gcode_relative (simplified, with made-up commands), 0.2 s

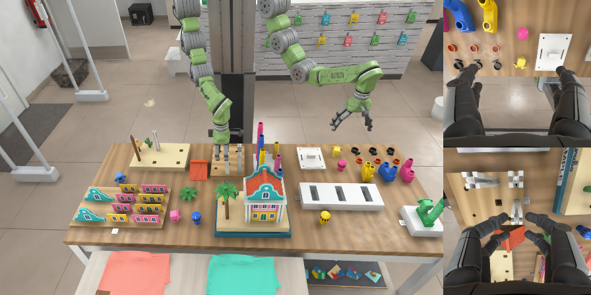R 594 -17 142, 0 0 -100, 100 1 0, 27, tips 19 -22 146, 18 22 146, -18 21 146, -18 -22 147. L 464 538 202, 0 0 -100, 0 -100 0, 126, tips 18 74 147, 18 -74 147, -18 -74 147, -18 74 147. Base. Camera 1461 71 986, -73 -8 -68, -6 100 -4

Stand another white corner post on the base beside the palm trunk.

T1 G91 G1 X-0.2 Y-0.1 Z0.5 A0.0 B0.0 C0.0 S27.6
